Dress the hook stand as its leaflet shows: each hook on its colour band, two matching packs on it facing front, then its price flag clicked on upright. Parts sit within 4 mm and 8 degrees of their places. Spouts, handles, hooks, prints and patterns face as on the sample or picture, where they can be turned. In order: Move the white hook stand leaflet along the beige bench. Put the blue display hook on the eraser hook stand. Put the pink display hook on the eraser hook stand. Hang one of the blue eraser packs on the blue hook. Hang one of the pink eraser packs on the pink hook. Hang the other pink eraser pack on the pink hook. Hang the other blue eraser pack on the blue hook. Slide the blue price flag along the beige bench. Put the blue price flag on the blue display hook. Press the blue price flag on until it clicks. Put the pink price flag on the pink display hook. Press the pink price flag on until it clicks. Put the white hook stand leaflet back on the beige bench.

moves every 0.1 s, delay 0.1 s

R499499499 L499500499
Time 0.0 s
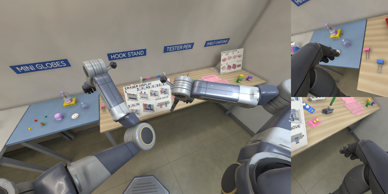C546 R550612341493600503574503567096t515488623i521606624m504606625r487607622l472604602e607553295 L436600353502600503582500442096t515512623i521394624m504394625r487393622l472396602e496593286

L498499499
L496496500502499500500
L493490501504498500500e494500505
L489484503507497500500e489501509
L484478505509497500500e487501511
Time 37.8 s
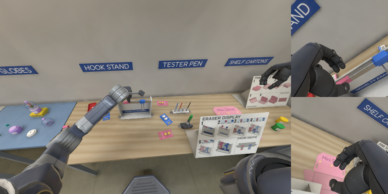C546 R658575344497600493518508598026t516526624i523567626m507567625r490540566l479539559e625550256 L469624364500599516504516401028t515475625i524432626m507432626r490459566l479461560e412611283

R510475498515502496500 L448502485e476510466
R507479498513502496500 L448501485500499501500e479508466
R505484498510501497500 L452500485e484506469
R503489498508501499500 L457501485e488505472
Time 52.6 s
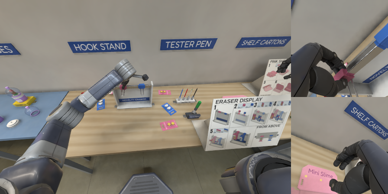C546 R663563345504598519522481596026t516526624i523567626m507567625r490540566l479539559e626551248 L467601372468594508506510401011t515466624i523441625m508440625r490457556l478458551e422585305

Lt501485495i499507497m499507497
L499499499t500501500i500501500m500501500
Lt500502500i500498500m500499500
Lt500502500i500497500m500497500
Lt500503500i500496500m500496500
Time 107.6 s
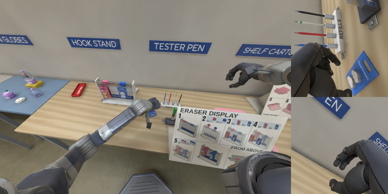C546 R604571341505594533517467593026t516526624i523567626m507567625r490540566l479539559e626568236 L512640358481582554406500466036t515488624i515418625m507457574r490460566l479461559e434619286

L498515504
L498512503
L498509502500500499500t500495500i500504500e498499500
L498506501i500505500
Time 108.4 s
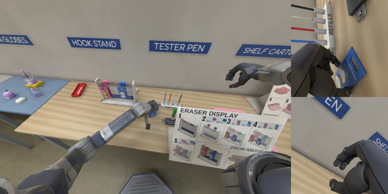C546 R604572341505594533517467593026t516526624i523567626m507567625r490540566l479539559e626568236 L512648360481582554406500466027t515482624i515424625m507457574r490460566l479461559e433620284

Lt500496500i500505500
Lt500499500i500502500
Lt501494499i501506499m500500499r500500499
Lt501490498i501510498m500500497r500500497l500500497
Lt501488498i501512498l501500497
Lm500500497r500500497
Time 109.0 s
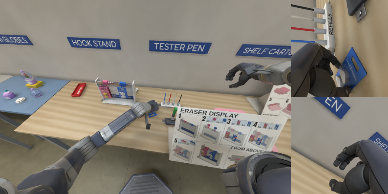C546 R604572341505594533517467593026t516526624i523567626m507567625r490540566l479539559e626568236 L512648360481582554406500466024t515481624i515426626m507456572r490460564l479461558e433620284

L499494499500499499500m500500497r500500497l501499498
L499487497501497497500m500500497l500500498
L497480494501495495500m500500497r500500497l500500498
L495476489501493493500m500500497r500500497l500500498
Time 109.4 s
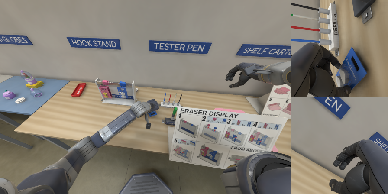C546 R604572341505594533517467593026t516526624i523567626m507567625r490540566l479539559e626568236 L512644360482582554407503463024t515481625i515427626m507456569r490460561l479460555e433621284

L492474484502490490500
L489475481502488488500m500500497r500499497l500499498
L488479480502487488500
L486484481502487488500
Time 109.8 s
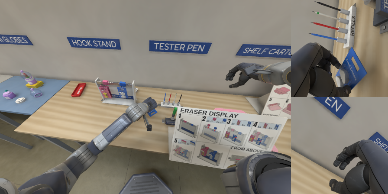C546 R604572341505594533517467593026t516526624i523567626m507567625r490540566l479539559e626568236 L508633352487584553417521448024t515481625i515427626m507456565r490460557l479460552e433627274

L485489483502487487500m500499498r499499499l500499499
L485492486502487487500
L485494488502488487500
L484496489503488487500r500498499l500499499
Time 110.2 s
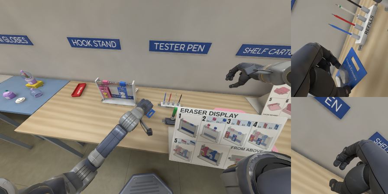C546 R604572341505594533517467593026t516526624i523567626m507567625r490540566l479539559e626568237 L502629347493584553432536435025t515481625i515427626m507455563r490459557l478459551e434633263

L484498491503488487500
L484498492502488487500
L484499494502488487500
L484500495503488487500
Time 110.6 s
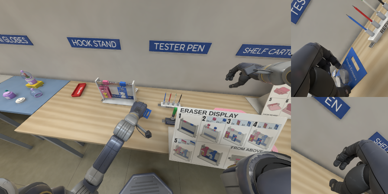C546 R604572342505594533517467593026t516526624i523567626m507567625r490540566l479539559e626568237 L496628343500583556454550426025t515481625i515427626m507455563r490457556l478458551e439637246

L484500496503488487500
L485499496502488486500
L485500498502488486500
L485500498502488487500
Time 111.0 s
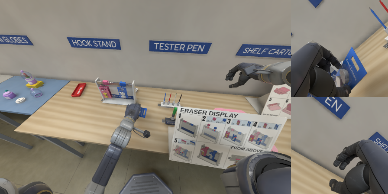C546 R604572342505594533517467593026t516526624i523567626m507567625r490540566l479539559e626568237 L489628342508580559483560422025t515481625i515427626m507455563r490457556l478458551e447638229

L485500499502488487500
L485499499503488486500
L485499499502488486500
L485499500502488486500
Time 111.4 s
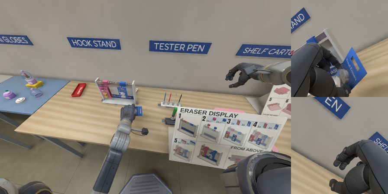C546 R604572342505594533517467593026t516526624i523567626m507567625r490540566l479539559e626568237 L483628342512577563507563422025t515481625i514427626m507455563r490457556l478458551e450637224

L486499501502488486500e512498491
L486499501502488487500
L486499501502488487500
L487499500502488486500
